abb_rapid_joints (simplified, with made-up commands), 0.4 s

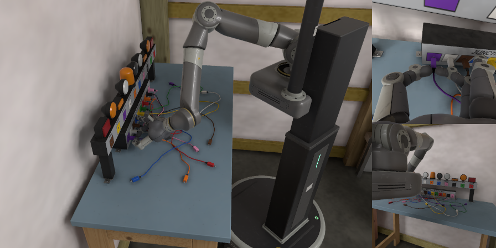R joints -44 68 38 107 63 -80 65, 361 614 896, 68 49 -55, 65 -75 12, 6, tips 0 -16 158, 30 103 173, 0 13 160, -30 99 175. Torso joints 860. Base. Camera -620 1119 1778, 63 -50 -60, -62 -78 0
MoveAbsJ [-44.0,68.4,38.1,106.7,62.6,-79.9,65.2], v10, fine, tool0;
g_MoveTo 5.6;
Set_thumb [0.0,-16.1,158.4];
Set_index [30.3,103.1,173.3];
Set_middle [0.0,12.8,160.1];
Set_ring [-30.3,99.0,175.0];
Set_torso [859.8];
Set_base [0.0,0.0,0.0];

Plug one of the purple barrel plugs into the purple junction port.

MoveAbsJ [-43.8,68.7,37.9,105.4,61.9,-78.7,64.0], v20, fine, tool0;
g_MoveTo 0.0;
Set_thumb [0.0,-3.0,150.4];
Set_index [30.3,108.1,169.8];
Set_middle [0.0,-8.6,147.1];
Set_ring [-30.3,98.3,175.4];
Set_base [0.1,0.0,0.0];
